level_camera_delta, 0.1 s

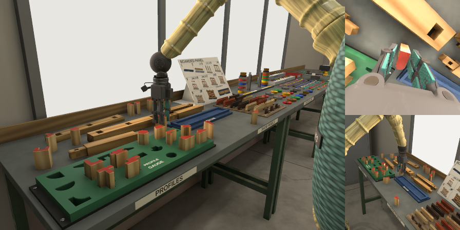R -45 307 958, 0 100 0, 44 0 90, 38. Base. Camera 354, 0 29 96, 100 -1 0

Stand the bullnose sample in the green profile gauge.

R500500500500500500477 B500500500
